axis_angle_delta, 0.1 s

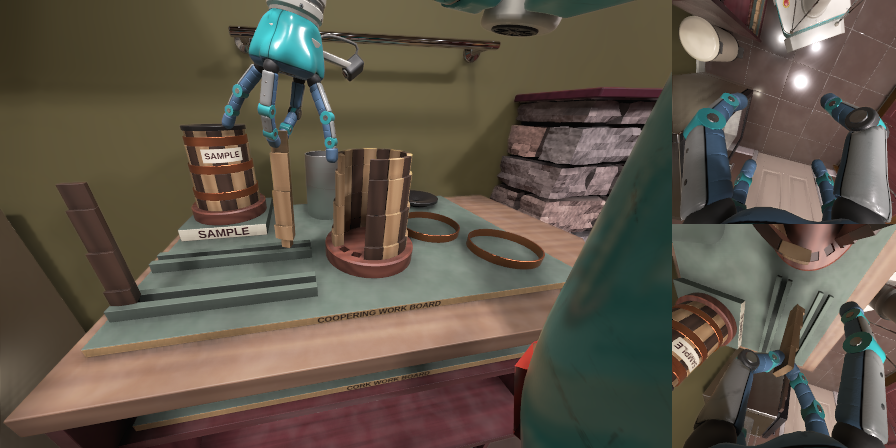R 421 -247 226, 21 15 -97, -46 88 4, 2, tips 0 -8 122, 78 0 121, 0 7 122, -77 0 121. L 314 359 282, 1 -1 -100, -89 -46 0, 102, tips 0 58 123, 58 0 123, 0 -58 123, -58 0 123. Base. Head -46 26. Camera 140 -67 255, 62 -65 -43, -72 -69 0

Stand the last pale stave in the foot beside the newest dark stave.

right position: -4.1 -3.8 -0.3; rotation: 0.04 0.08 -1.00 6.3; gripper: 0.0; thumb: 0.0 2.0 -1.5; index: -0.2 0.0 0.1; middle: 0.0 -3.0 -2.5; ring: 0.1 0.0 0.0
left position: 0.0 0.0 0.0; rotation: 0.41 -0.91 0.04 0.1; gripper: 10.2; thumb: 0.0 0.0 0.0; index: 0.0 0.0 0.1; middle: 0.0 0.0 0.1; ring: 0.0 0.0 0.1
base: 0.0 0.0 0.0
